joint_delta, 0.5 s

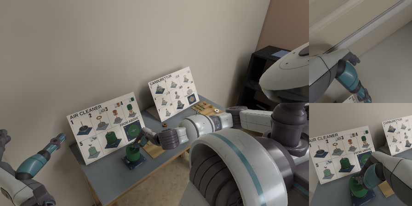R joints 72 10 -89 112 8 -84 130, 549 300 123, 19 62 -76, 96 -29 0, 0, tips 21 55 149, 24 71 156, 9 56 79. L joints -4 29 91 141 75 -65 83, 277 627 561, 95 -31 5, -30 -95 -10, 119, tips 21 13 152, 30 -130 154, 6 -130 154. Torso joints 538. Base. Camera -160 453 914, 76 -29 -58, -36 -93 -1

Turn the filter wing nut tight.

R461423502476440311594501t503513494i506469486m500500500 L500499505501505499499500 B500500500
